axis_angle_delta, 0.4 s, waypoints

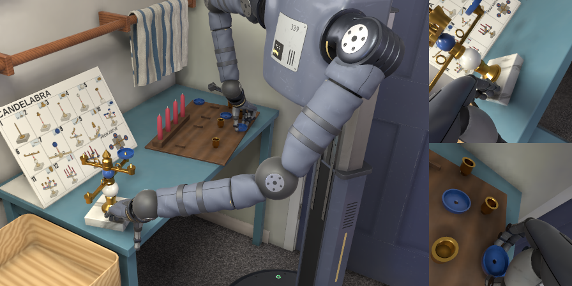R -48 -524 30, 0 1 -100, -87 -50 -1, 45, tips 15 16 125, 24 76 126, 6 76 125, -10 40 62, -21 40 56. L 527 -68 32, 12 -15 -98, -13 98 -17, 96, tips 15 12 123, 21 -106 124, 4 -106 125, -13 -107 122, -28 -104 102. Base. Camera 735 935 882, -36 -79 -49, -91 40 3

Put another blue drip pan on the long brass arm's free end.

right position: 3.9 3.6 3.4; rotation: 0.00 0.00 -1.00 8.5; gripper: 3.0; thumb: 0.1 1.1 -0.1; index: 0.0 -0.7 -0.1; middle: 0.0 -0.6 -0.1; ring: 0.0 0.0 -0.3; little: 0.0 0.0 -0.2
left position: -0.1 0.1 -0.3; rotation: 0.87 0.47 -0.13 0.8; thumb: 0.0 0.0 0.0; index: 0.0 0.0 0.0; middle: 0.1 0.4 0.1
base: 0.0 0.0 0.0
